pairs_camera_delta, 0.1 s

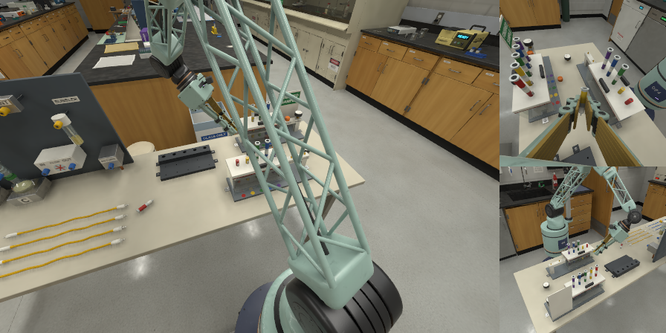R -80 -166 832, 63 61 49, -14 70 -70, 13. Base. Camera 682, 0 -70 -71

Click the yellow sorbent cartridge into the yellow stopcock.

position x=+17 y=+13 z=-53 rotation rx=-3.6 ry=+14.5 rz=-12.3 grip=-13 | base forward=+0 left=+0 turn_left=+0.0
